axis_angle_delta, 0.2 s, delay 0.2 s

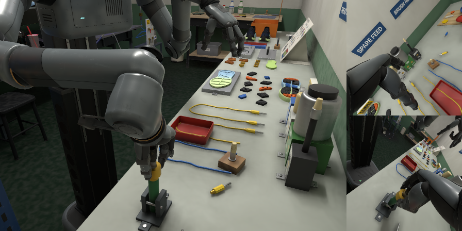R 565 -225 136, -1 0 -100, -40 92 0, 26, tips 19 25 123, 25 68 125, 6 67 124, -13 42 56. L 471 184 305, 0 0 -100, -100 0 0, 96, tips 17 13 122, 29 -106 123, 6 -107 125, -13 -41 67. Base. Camera 881 -530 487, -57 68 -46, 76 65 0

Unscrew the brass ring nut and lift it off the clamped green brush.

right position: 0.1 0.1 0.4; rotation: 0.01 0.01 1.00 41.1; gripper: 1.2; thumb: 0.1 3.5 -1.4; index: -0.2 -2.0 -0.6; middle: 0.0 -1.5 -0.7; ring: 0.0 0.1 0.0
left position: 0.0 0.1 0.0; rotation: -0.96 0.26 -0.14 0.1; thumb: 0.0 0.0 0.0; ring: 0.0 0.0 0.0
